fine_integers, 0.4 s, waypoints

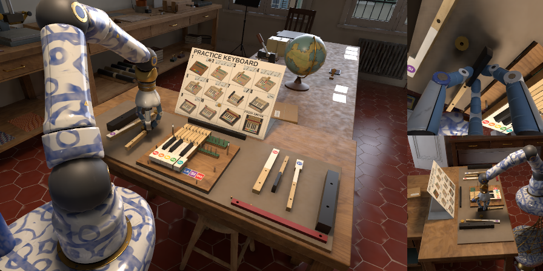R 497 188 62, 0 1 -100, 8 -100 -1, 15, tips 0 -12 147, 15 10 147, -14 10 146. Base. Camera -172 -371 585, 75 37 -55, 47 -88 5
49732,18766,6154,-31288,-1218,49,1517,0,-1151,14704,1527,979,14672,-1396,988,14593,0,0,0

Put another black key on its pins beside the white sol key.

49253,16107,11365,-30586,-6936,40,35,0,481,13829,954,-208,14211,-919,-77,14180,0,15,0
